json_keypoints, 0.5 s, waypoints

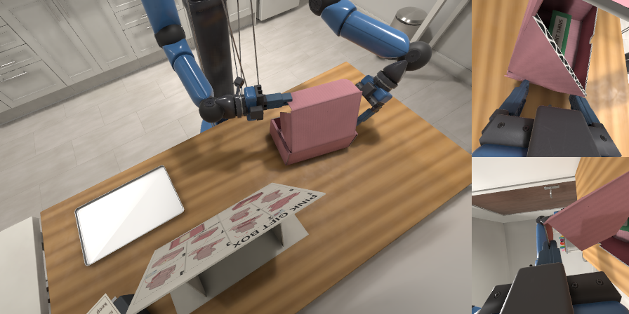R 472 -18 210, 39 92 2, 6 0 -100, 2. L 548 205 83, -10 -54 -84, -99 16 2, 80. Base. Camera 811 -344 692, -45 19 -87, 49 87 -6
{"right": {"points": [425.1, -128.5, 207.2, 470.9, -17.9, 221.0, 472.3, -18.0, 198.7]}, "left": {"points": [560.5, 269.9, 183.2, 498.4, 213.3, 84.0, 597.5, 197.2, 81.9]}, "base": [0.0, 0.0, 0.000]}

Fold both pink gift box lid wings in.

{"right": {"points": [434.3, -134.6, 144.6, 444.1, -14.7, 149.9, 457.0, -16.7, 134.8]}, "left": {"points": [558.0, 267.4, 175.0, 498.3, 211.1, 74.1, 597.4, 195.6, 74.0]}}
